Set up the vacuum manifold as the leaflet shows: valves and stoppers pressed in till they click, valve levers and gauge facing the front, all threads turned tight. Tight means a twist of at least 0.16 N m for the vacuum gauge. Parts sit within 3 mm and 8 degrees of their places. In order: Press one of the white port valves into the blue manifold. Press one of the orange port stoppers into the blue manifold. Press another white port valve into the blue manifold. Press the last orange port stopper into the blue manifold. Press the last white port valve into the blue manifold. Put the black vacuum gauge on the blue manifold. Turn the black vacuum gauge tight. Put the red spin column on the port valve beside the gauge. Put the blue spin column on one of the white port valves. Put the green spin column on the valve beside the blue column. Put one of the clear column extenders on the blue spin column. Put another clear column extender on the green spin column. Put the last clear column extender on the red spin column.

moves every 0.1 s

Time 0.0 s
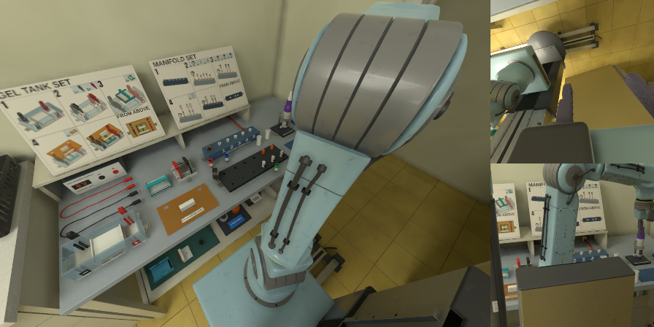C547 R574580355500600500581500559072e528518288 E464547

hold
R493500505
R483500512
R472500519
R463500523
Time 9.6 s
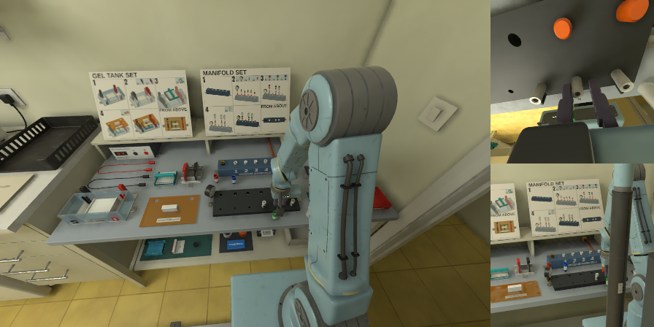C544 R533653348499600500600501509024e537530308 E496544

hold
R500500500500500500500
hold
hold
hold
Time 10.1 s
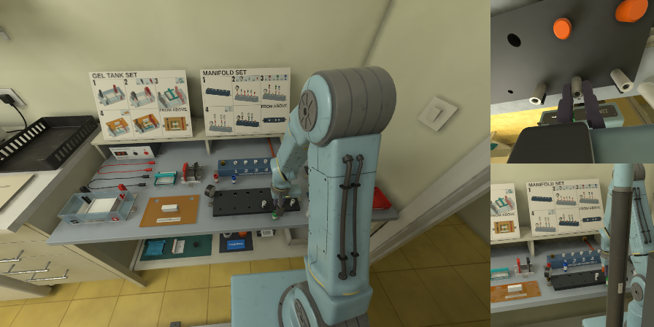C544 R533653348500600500600500509014e536530308 E496544

hold
hold
R500488502
R499477507
R496476522
R494482538
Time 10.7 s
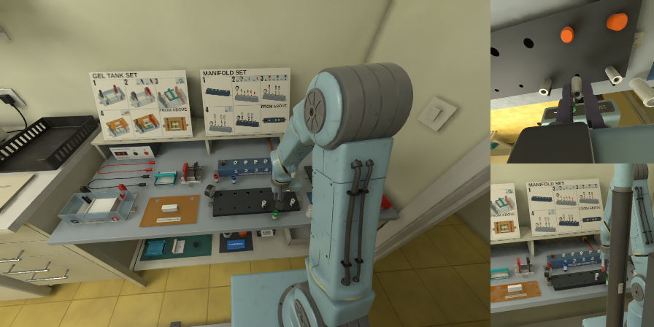C544 R532645353500600500600500509014e537528305 E496544

R493485547
R493486549
R493487549
R493487549
R493486548
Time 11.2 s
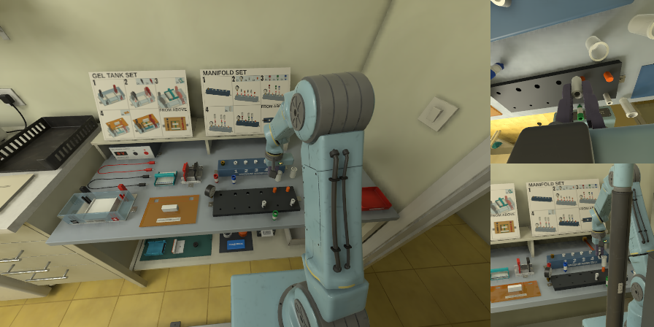C544 R528637378500600500600500509014e535535316 E496544

R493486549
R493487546500500500500
R493489542
R495498529
R498506516
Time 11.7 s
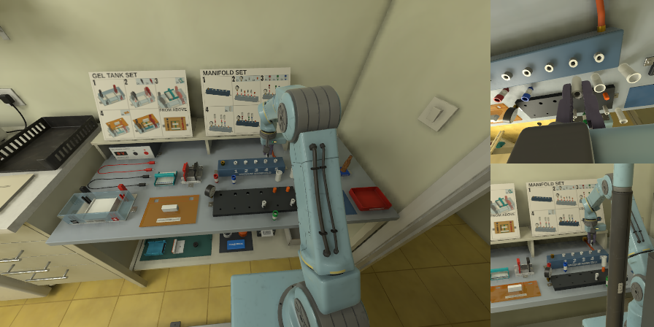C544 R525631400500600500600500509014e533544328 E496544

R499507506
R500506502
hold
R500501500
hold
hold
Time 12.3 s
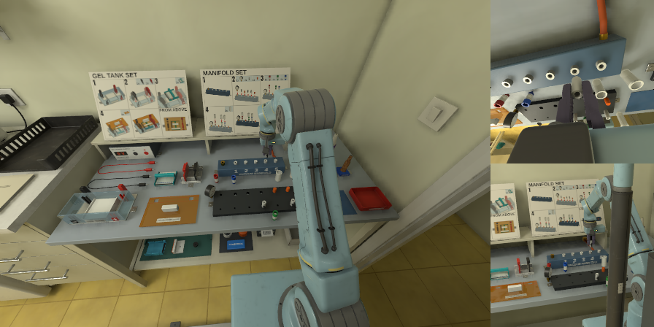C544 R524634403500600500600500508014e532546331 E496544

R499508499501500500500
R499514498502500501500
R499514498
R500510499
R500510500
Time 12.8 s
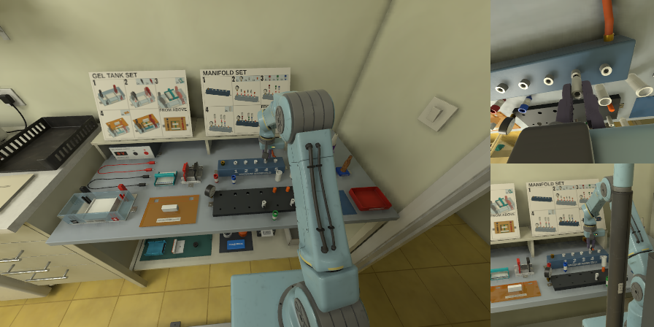C544 R524639402499600502600501509014e532547331 E496544

R500511500
R500513500
R500515500
hold
hold
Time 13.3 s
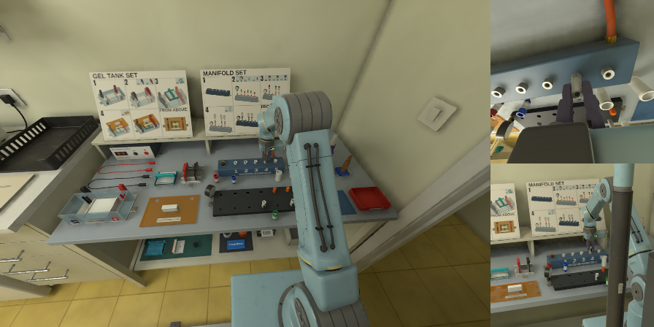C544 R524642403499600503600500509014e532548333 E496544

R500506500
R500502500
R500501499
hold
hold
R500501499499500500510
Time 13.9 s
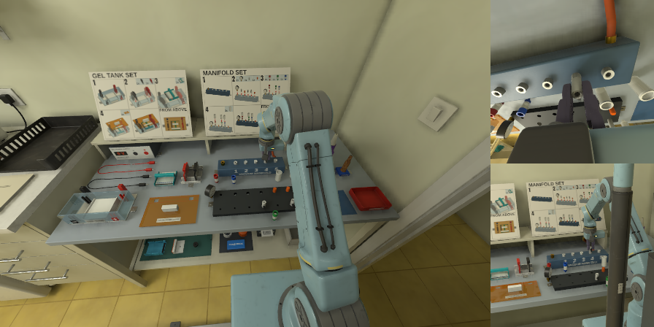C544 R524642402499600502600501509014e532548332 E496544

R499501499
hold
R499498501
R499488500
R499478497500500500505
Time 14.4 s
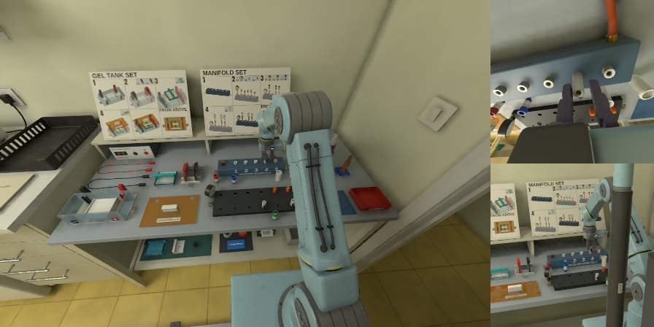C544 R523640402499600501600501509024e532547331 E496544

R507479485
R516487473
R522499463
R524508458
R524513458499500499500
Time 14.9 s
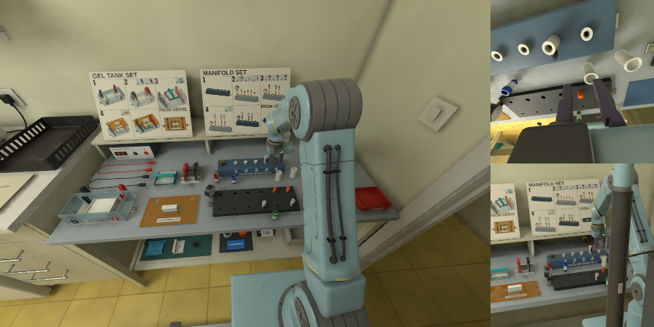C544 R532636387499600501600501509029e537537320 E496544

R524513458
R523513459
R521512463499500500500
R515513475
R507513488
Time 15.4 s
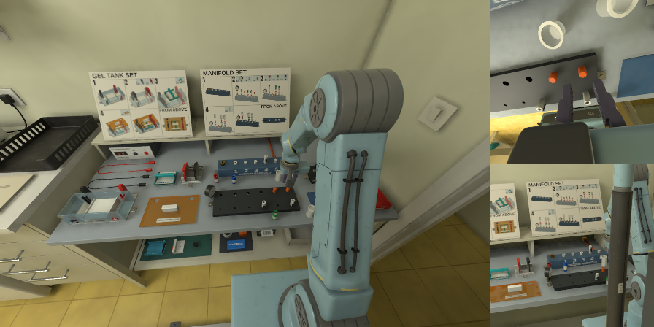C544 R543643368500600500600500509029e542532312 E496544

R502511496
R501507499
R500503500
R500501500
hold
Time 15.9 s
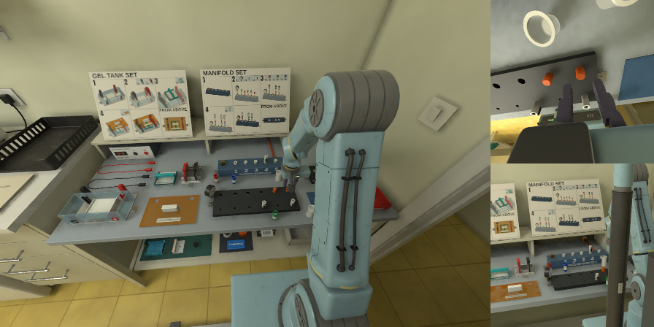C544 R544646366500600500600500509029e542533314 E496544

hold
R502509501500500500494
R503517501
R503518501
R502513500
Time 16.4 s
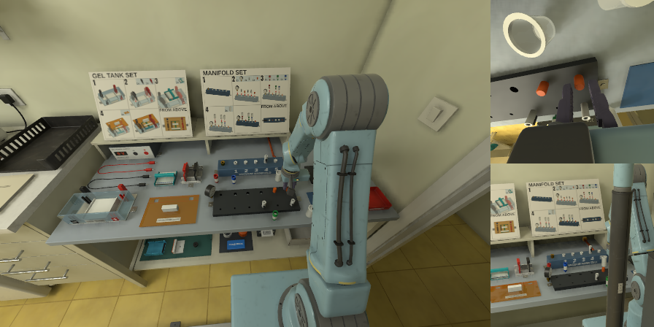C544 R545652367500600500600500509023e543535318 E496544

R502508500
R502505500
hold
hold
R500500500500500500477
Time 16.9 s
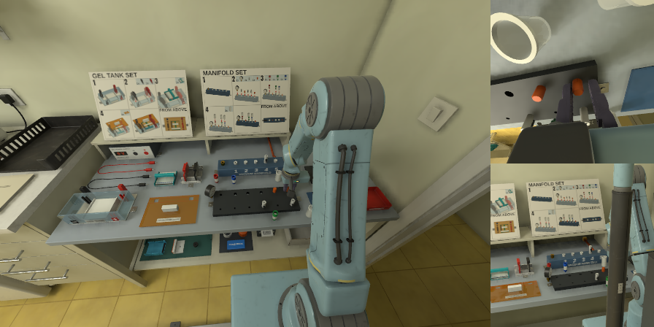C544 R546654367500600500600500509023e543536320 E496544

hold
hold
hold
hold
hold
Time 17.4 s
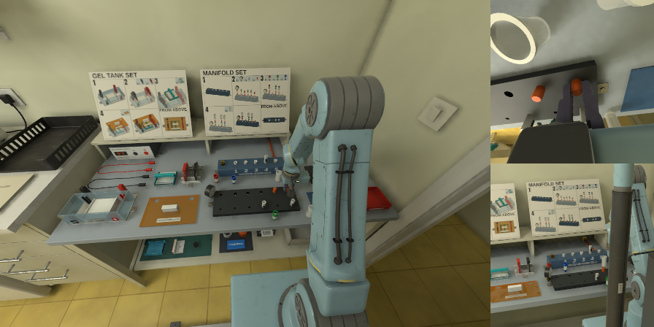C544 R546654367500600500600500509013e543536320 E496544

hold
hold
R499488500
R499476503
R496468512
R494468524
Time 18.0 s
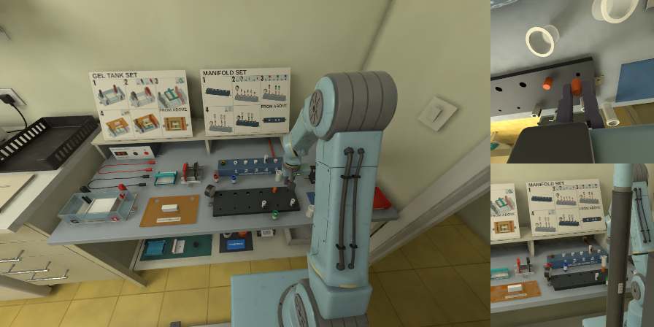C544 R545644370500600500600500508013e543533315 E496544

R491475535
R489483543
R487489547e490516523
R487489546
R488490543
